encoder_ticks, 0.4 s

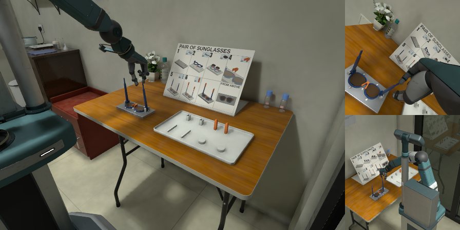R joints -88 15 114 14 -1, 65 536 164, 1 0 -100, 3 100 0, 11, tips 15 28 125, 15 65 126, 7 44 74. Torso joints 516. Base. Camera 682 -4 433, -56 68 -48, 78 62 -2
1049,2218,3348,2205,2042,11,15,28,125,15,65,126,7,44,74,516,0,0,2048

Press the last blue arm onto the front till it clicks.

1052,2236,3353,2182,2039,11,15,28,125,16,65,125,7,44,73,516,0,0,2048
